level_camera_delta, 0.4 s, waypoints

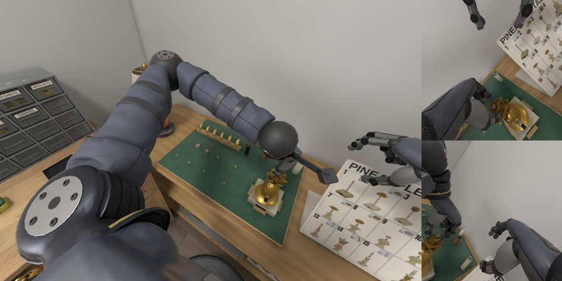R 360 285 212, -5 86 50, -8 -50 86, 59, tips 15 10 125, 24 83 125, 7 84 125, -10 40 66, -22 39 59. L 223 402 264, 0 100 0, -78 0 -62, 12, tips 15 -28 124, 15 -66 125, 7 -45 63, -10 -42 56, -22 -42 51. Base. Camera 612, 0 71 70, 100 0 0

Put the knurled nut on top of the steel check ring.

R499500500500500500499t500501500i500499500m500499500r500500500l500500500 L499500500500500500505t500504500i500496500m500500503r500500502l501501501 B500500500
